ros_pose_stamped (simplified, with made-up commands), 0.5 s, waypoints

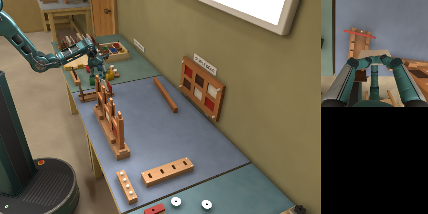R 407 336 144, 26 -3 -96, 35 -93 12, 1, tips 0 -5 151, 6 3 150, -12 7 152. Base. Camera 1018 -998 939, -14 81 -57, 98 20 4
pose: {position: {x: 0.4070, y: 0.3362, z: 0.1442}, orientation: {x: 0.974, y: 0.184, z: 0.127, w: 0.040}}
gripper: {position: 0.0006}
thumb: {thumb_x: 0.0000, thumb_y: -0.0054, thumb_z: 0.1508}
index: {index_x: 0.0059, index_y: 0.0034, index_z: 0.1496}
middle: {middle_x: -0.0117, middle_y: 0.0067, middle_z: 0.1517}
base: {forward: 0.0000, left: 0.0000, turn_left: 0.000}

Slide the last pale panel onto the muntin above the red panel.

pose: {position: {x: 0.4730, y: 0.2851, z: 0.2220}, orientation: {x: 0.832, y: 0.379, z: 0.385, w: 0.128}}
gripper: {position: 0.0268}
thumb: {thumb_x: 0.0000, thumb_y: 0.0170, thumb_z: 0.1346}
index: {index_x: -0.0211, index_y: -0.0119, index_z: 0.1255}
middle: {middle_x: 0.0207, middle_y: -0.0113, middle_z: 0.1256}
base: {forward: -0.0001, left: 0.0000, turn_left: 0.000}
